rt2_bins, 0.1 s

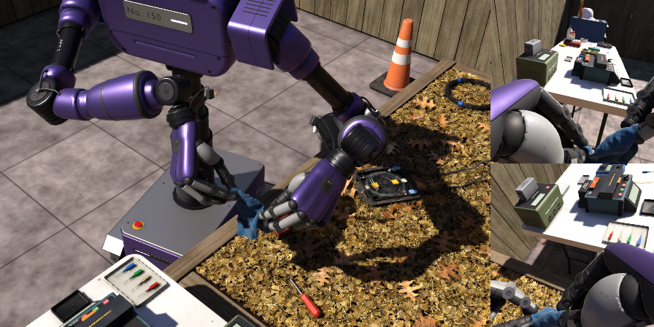R 520 452 887, -26 67 -69, 91 -6 -41, 0, tips 26 69 219, 42 89 220, 12 89 220, -18 75 98, -39 74 89. L 509 576 836, 14 -67 -73, -98 -20 -1, 0, tips 27 -68 217, 42 -89 219, 11 -88 218, -18 -75 98, -39 -73 89. Camera 1665 1085 2066, -69 -35 -63, -45 89 0

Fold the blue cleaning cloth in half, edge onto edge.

0 127 128 127 126 129 129 255 128 128 128 128 128 128 128 128 128 128 128 128 128 128 128 127 128 126 126 128 125 255 128 128 128 128 128 128 128 128 128 128 128 128 128 128 128
